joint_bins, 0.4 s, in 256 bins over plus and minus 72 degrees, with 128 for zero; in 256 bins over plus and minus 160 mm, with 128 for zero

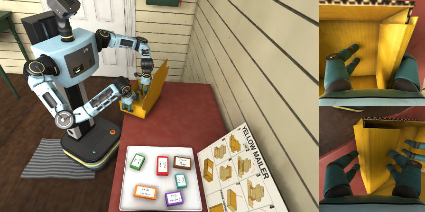R joints 52 18 -50 100 68 -99 -31, 441 16 843, -4 38 -92, -9 92 38, 66, tips 18 -37 131, 19 45 131, -19 45 131, -19 -37 131. L joints 62 56 -67 116 74 -98 -29, 421 222 799, 0 5 -100, -10 99 5, 55, tips 19 36 131, 19 -35 131, -19 -38 131, -19 36 131. Torso joints 582. Base. Camera 898 -618 1594, -29 66 -69, 88 47 8

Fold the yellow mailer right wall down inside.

131 126 122 124 124 124 129 112 128 132 127 128 122 128 128 124 128 128 134 127 128 128 128 128 128 128 128 143 128 128 128 128 127 127 128 129 127 128 128 128 128 128 128 128
